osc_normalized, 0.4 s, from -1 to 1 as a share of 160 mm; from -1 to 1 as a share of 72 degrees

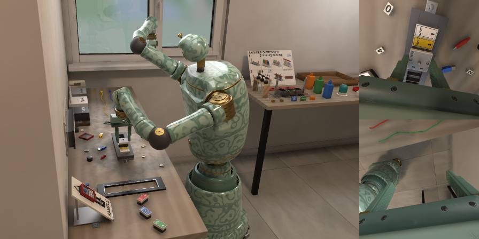R 254 -570 296, 0 0 -100, 0 -100 0, 110. L 520 58 66, 0 0 -100, 100 1 0, 44. Base. Camera 714 1463 789, -29 -87 -40, -95 29 5

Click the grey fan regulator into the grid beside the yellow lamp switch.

[0.000, 0.000, 0.000, 0.000, 0.000, 0.000, -1.00, 0.006, -0.003, -0.022, -0.002, -0.006, -0.008, 0.38, 0.000, 0.000, 0.000]
